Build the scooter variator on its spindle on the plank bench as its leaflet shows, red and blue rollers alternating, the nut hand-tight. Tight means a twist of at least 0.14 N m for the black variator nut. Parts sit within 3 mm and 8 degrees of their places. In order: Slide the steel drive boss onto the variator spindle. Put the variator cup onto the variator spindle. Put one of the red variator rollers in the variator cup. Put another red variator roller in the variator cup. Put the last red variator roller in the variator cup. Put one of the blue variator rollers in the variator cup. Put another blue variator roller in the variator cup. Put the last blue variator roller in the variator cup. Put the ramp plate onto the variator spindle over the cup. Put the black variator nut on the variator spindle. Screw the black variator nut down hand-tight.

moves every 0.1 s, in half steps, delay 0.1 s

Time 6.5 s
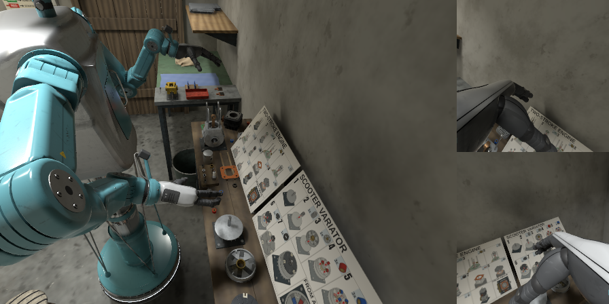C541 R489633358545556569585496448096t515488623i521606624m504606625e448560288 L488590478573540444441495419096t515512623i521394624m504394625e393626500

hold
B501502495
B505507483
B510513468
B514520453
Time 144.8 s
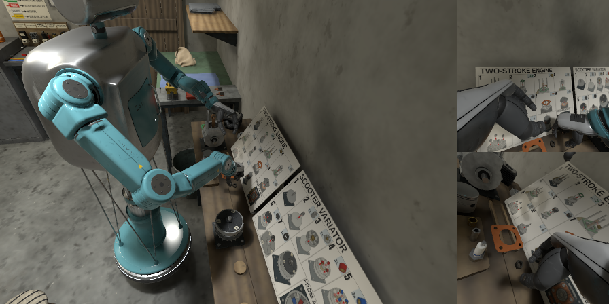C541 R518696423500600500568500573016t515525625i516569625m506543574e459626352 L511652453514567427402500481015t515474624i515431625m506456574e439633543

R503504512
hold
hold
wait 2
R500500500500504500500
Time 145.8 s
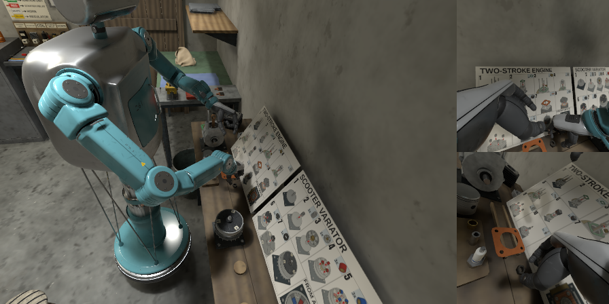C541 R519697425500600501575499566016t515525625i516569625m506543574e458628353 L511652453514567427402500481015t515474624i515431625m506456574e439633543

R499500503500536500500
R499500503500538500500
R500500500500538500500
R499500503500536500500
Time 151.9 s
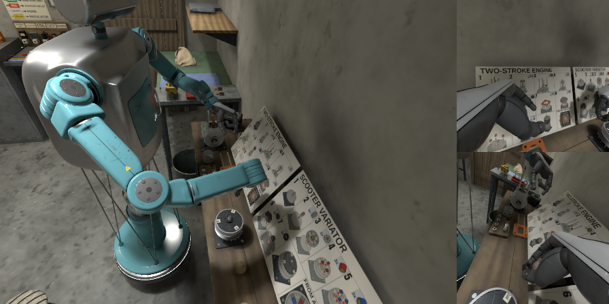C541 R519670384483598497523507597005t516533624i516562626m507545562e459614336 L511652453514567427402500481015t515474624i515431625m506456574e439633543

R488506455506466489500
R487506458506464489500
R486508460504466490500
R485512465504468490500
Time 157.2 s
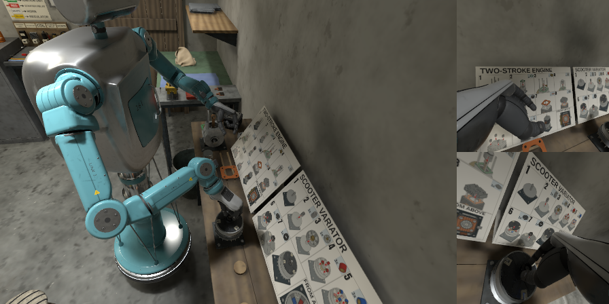C541 R512678366500600500598500479009t517530625i515564625m507545562e430630327 L511652453514567427402500481015t515474624i515431625m506456574e439633543

R500496500503396501500
R500496500503402501500t500498500i500501500m500500501
R500496500502410499500t499498500m500499506
R500498500502418499500
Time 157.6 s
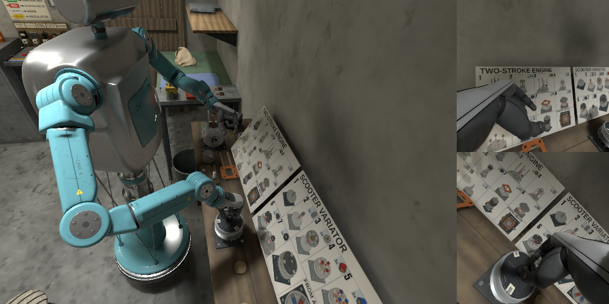C541 R512678366499600499592501540012t516528625i515566625m507545563e431617317 L511652453514567427402500481015t515474624i515431625m506456574e439633543

R502498499502422499500i500501500
R502498499503422501500m500500502
R501500502503416501500m500500502
R501500502500406500500
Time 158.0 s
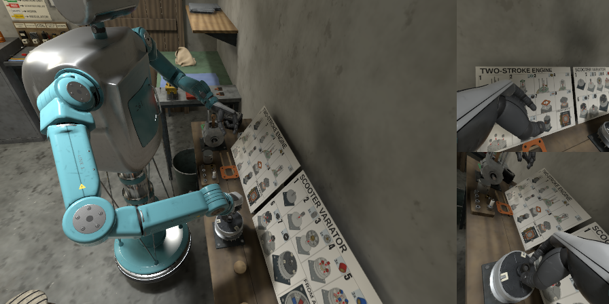C541 R512678366499600500556501583013t516527625i515567625m507544568e438615319 L511652453514567427402500481015t515474624i515431625m506456574e439633543

R501500502500400500500m500500502
R501500502500396500500m500500502
R501502502500394500500
R500504500500394500500m499500502
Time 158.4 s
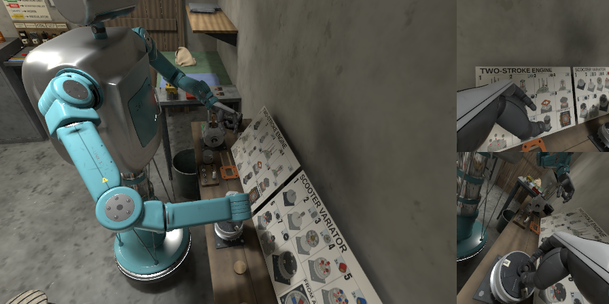C541 R513678366500600500478500598013t516527625i515567625m507543571e454615331 L511652453514567427402500481015t515474624i515431625m506456574e439633543

R498504501498394501500m499500502
R498504501498394501500m500500502
R500502500498416501500m500500502
R502502499496456500500m500500502
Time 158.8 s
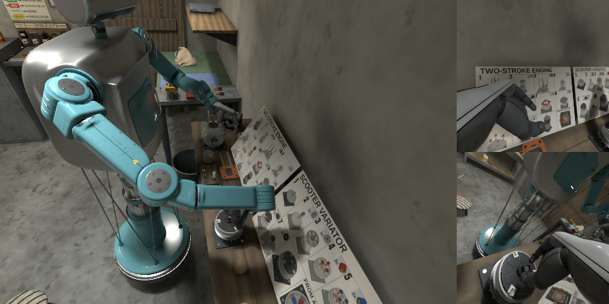C541 R512678367500600502424499565013t516527625i515567625m506543573e468611348 L511652453514567427402500481015t515474624i515431625m506456574e439633543

R499502498496486500500
hold
hold
R500506500t500504500i500497500
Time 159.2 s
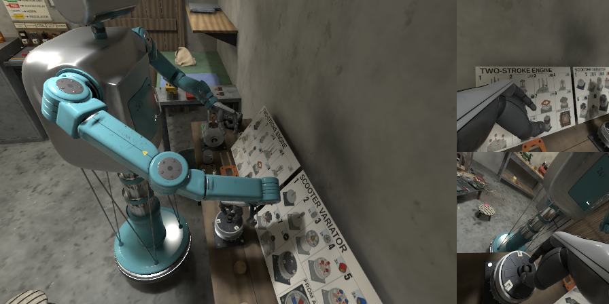C541 R512678366500600500417500555013t516527625i515567625m506543574e469610350 L511652453514567427402500481015t515474624i515431625m506456574e439633543

R500510500t500506500i500495500
Ri500495500
R500502500500508500500t499505500i500494500
R500502500500542500500t500501500i500498500
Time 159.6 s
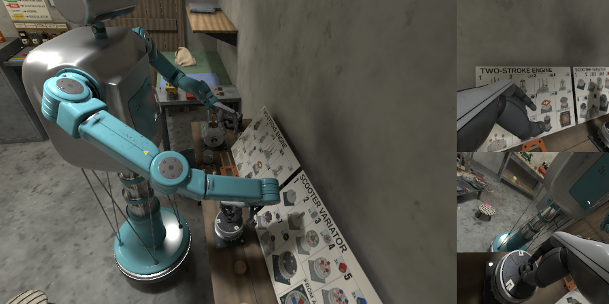C541 R512680366500600500418500557007t516531625i515563626m506543574e469611350 L511652453514567427402500481015t515474624i515431625m506456574e439633543

R500502500500578500500t500507498i501494498m500500499e453516429
R499502498500598500500t501513496i502488496m500500497
R499500498500604500500t502517494i502484494
R499498498502606499500m500500497
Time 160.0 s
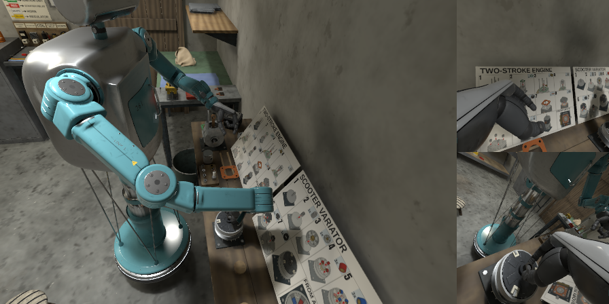C541 R512680366500600499458501591005t514533625i516562626m506543572e457615334 L511652453514567427402500481015t515474624i515431625m506456574e439634543

R499498498502606499500t503516495i503484495m500500497e412508424
R501498497502604499500m500500497
R501500497502602499500m500500497
R500500500501596497500
